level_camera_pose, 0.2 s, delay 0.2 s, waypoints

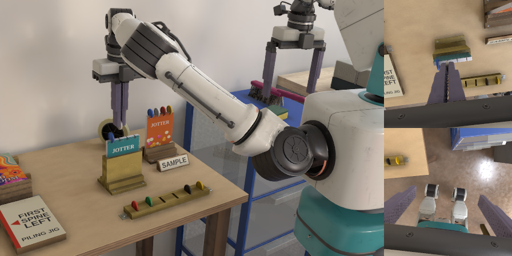R 286 376 1148, 0 100 0, 93 0 38, 128. L -155 479 1105, 0 100 0, 82 0 58, 3. Base. Camera 671, 3 40 92, 100 -8 0
R572594537500600500593500538128 L461620526500600500582500558003 B500500500

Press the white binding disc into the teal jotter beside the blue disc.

L461623526500600500581500559000
